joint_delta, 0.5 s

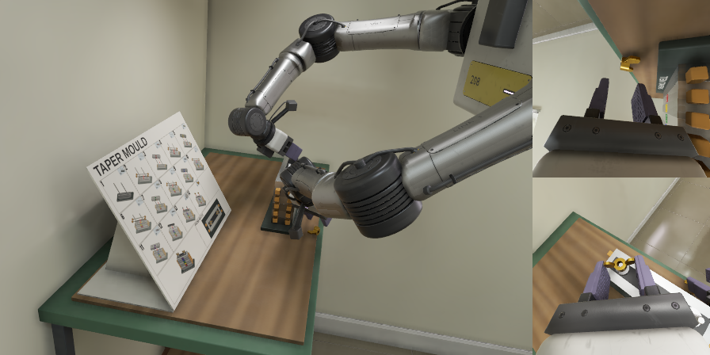R joints 83 35 -123 84 104 -107 16, 416 -325 176, -71 -45 -54, -53 85 0, 41. L joints 54 2 -98 76 93 -52 114, 340 -170 62, -41 -49 -77, 77 -64 0, 38. Torso joints 469. Base. Camera 532 766 542, -5 -92 -38, -100 2 8

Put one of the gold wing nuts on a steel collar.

R498499500498499501499513 B500500500
